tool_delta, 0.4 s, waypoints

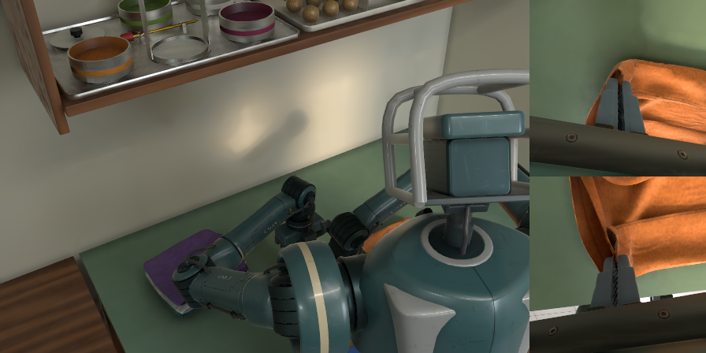R 119 1006 919, -9 99 14, 83 0 55, 3. L 46 1007 1017, 2 100 -2, 84 -1 54, 3. Base. Camera 1075, -2 59 80, 100 4 0

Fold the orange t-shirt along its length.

R503526470507500504501 L498530470509500502497 B500500500
